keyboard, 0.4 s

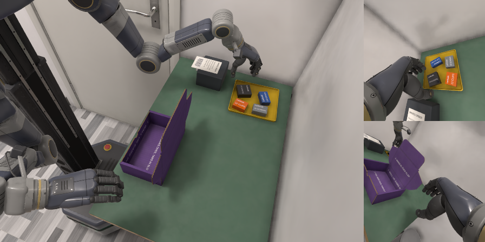R -175 595 220, 40 91 12, 87 -42 26, 54, tips 15 12 125, 21 81 125, 4 81 125, -13 82 122, -28 84 109. L 249 649 696, -1 100 0, -99 -1 -16, 64, tips 15 -7 124, 21 -86 126, 4 -86 125, -12 -86 122, -28 -89 109. Base. Camera 1605, 2 81 59, 100 -2 0

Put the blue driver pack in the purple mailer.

R> a1 r1 w1 x1 L> a1 r1 w1 x1 B 19 0 -0.1
